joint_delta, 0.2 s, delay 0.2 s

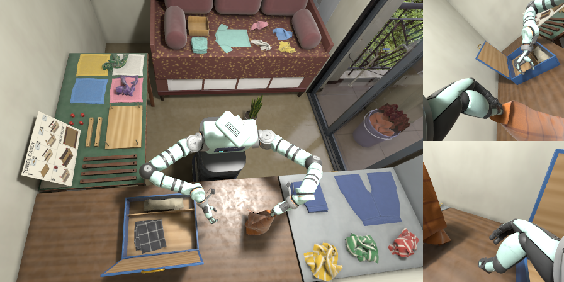R joints 84 82 -68 132 64 -53 119, 510 -124 190, 10 57 -81, 100 -6 7, 40, tips 12 13 104, 18 66 106, 3 66 105. L joints 109 70 -57 88 142 -86 11, 552 142 392, 6 -12 -99, -45 88 -13, 0, tips 13 -33 105, 17 -39 105, 6 -41 107. Torso joints 161. Base. Camera 722 -301 1580, -44 13 -89, 11 99 9

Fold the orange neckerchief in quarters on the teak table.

R465451520491444479629501t500500500i500500500m500500500 L606506483484492456647501t501480492i500509497m499509495
